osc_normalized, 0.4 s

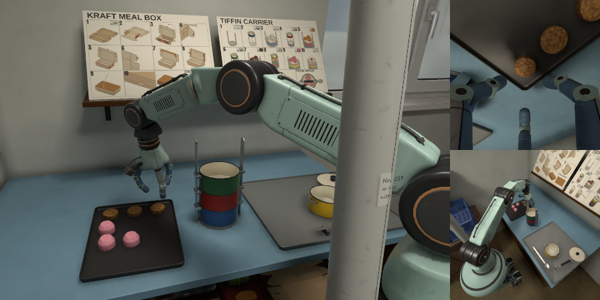R 580 344 82, 11 -13 -99, 98 19 8, 59, tips 0 -38 146, 32 18 147, -33 18 146. Base. Camera -277 431 545, 88 -31 -37, -32 -95 3

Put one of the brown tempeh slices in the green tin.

[0.002, 0.010, -0.188, 0.000, 0.000, 0.000, 0.16, 0.000, 0.000, 0.000, 0.000, 0.000, 0.000, 0.000, 0.000, 0.000, 0.000, 0.000, 0.000]
